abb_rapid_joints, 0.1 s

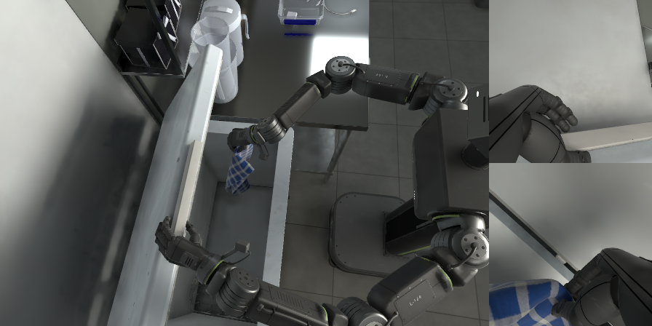R joints 82 23 -84 77 -142 63 -116, 696 -77 1042, 22 -1 -97, 97 0 22, 0, tips 16 27 104, 18 40 105, 3 37 104, -10 33 100, -23 40 92. L joints 94 45 -64 60 111 -30 7, 734 259 1368, 53 -70 -49, -76 -12 -64, 32, tips 13 -17 104, 18 -61 105, 3 -62 106, -10 -62 102, -23 -64 92. Torso joints 775. Camera 494 359 2041, 15 -36 -92, -98 -14 -10
T_ROB_R: MoveAbsJ [81.9,23.5,-84.4,77.2,-141.5,63.3,-116.2], vmax, fine, tool0;
T_ROB_R: g_MoveTo 0.0;
T_ROB_R: Set_thumb [16.4,26.5,104.1];
T_ROB_R: Set_index [17.8,40.4,104.9];
T_ROB_R: Set_middle [3.4,37.5,104.3];
T_ROB_R: Set_ring [-9.7,33.3,99.8];
T_ROB_R: Set_little [-22.8,40.0,92.0];
T_ROB_L: MoveAbsJ [94.3,45.1,-64.4,60.2,110.8,-30.4,6.5], vmax, fine, tool0;
T_ROB_L: g_MoveTo 31.9;
T_ROB_L: Set_thumb [12.6,-17.0,104.2];
T_ROB_L: Set_index [17.6,-61.1,105.0];
T_ROB_L: Set_middle [3.2,-61.9,105.6];
T_ROB_L: Set_ring [-10.4,-62.1,102.2];
T_ROB_L: Set_little [-23.2,-63.9,91.9];
Set_torso [774.7];

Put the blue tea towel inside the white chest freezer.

T_ROB_R: MoveAbsJ [77.2,20.6,-86.1,71.1,-138.6,60.3,-117.8], vmax, fine, tool0;
T_ROB_R: Set_thumb [22.4,78.4,62.1];
T_ROB_R: Set_index [13.0,9.7,82.1];
T_ROB_R: Set_middle [5.2,23.7,94.6];
T_ROB_R: Set_ring [-8.9,31.6,98.4];
T_ROB_R: Set_little [-23.5,40.6,91.9];
T_ROB_L: MoveAbsJ [94.3,45.1,-64.4,60.2,110.9,-30.5,6.5], vmax, fine, tool0;
T_ROB_L: g_MoveTo 31.0;
T_ROB_L: Set_thumb [13.1,-18.9,104.2];
T_ROB_L: Set_index [17.6,-61.3,105.0];
T_ROB_L: Set_middle [3.2,-62.1,105.6];
T_ROB_L: Set_ring [-10.4,-61.9,102.2];
T_ROB_L: Set_little [-23.1,-63.7,91.9];
